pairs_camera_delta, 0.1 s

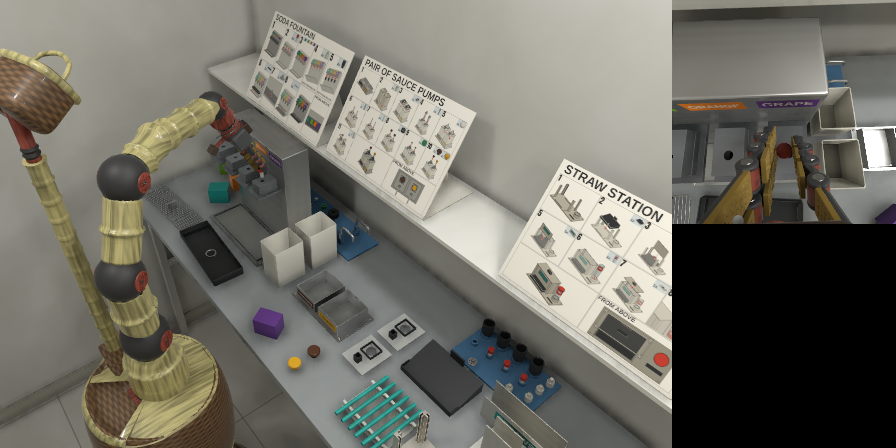R -238 -187 1802, 38 50 78, 61 50 -61, 17. Base. Camera 1398, -2 -76 -65

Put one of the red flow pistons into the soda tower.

position x=+0 y=+3 z=+3 rotation rx=+0.3 ry=-0.3 rz=+0.1 grip=-3 | base forward=+0 left=+0 turn_left=+0.0
